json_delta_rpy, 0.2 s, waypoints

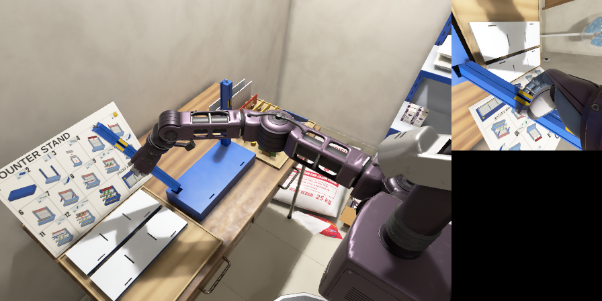R 685 43 205, 67 -23 -71, -13 90 -41, 23, tips 13 20 105, 18 56 105, 3 55 106, -10 54 102, -23 53 92. Base. Camera 137 368 873, 42 -55 -72, -79 -61 0

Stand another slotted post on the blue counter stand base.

{"arm": {"position": {"x": -1.2, "y": -2.8, "z": -4.6}, "rotation": {"roll": -0.4, "pitch": -0.2, "yaw": 0.4}, "grip": 0.10, "thumb": {"thumb_x": -2.3, "thumb_y": 21.9, "thumb_z": -7.0}, "index": {"index_x": -0.3, "index_y": -11.2, "index_z": -3.1}, "middle": {"middle_x": 0.3, "middle_y": -5.3, "middle_z": -1.6}, "ring": {"ring_x": -0.1, "ring_y": -4.2, "ring_z": -1.3}, "little": {"little_x": -0.1, "little_y": -2.5, "little_z": 0.3}}}
